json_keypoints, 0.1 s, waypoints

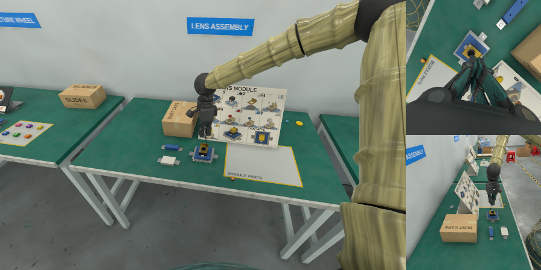R 738 -186 142, 0 1 -100, 100 -2 0, 2. Base. Camera 132 -22 666, 73 -19 -65, -25 -97 0
{"arm": {"points": [738.0, -186.3, 262.4, 727.2, -185.4, 142.4, 748.9, -185.7, 142.4]}, "base": [0.0, 0.0, 0.000]}

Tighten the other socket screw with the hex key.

{"arm": {"points": [745.2, -188.0, 260.9, 737.2, -181.5, 141.0, 752.7, -194.8, 140.9]}}
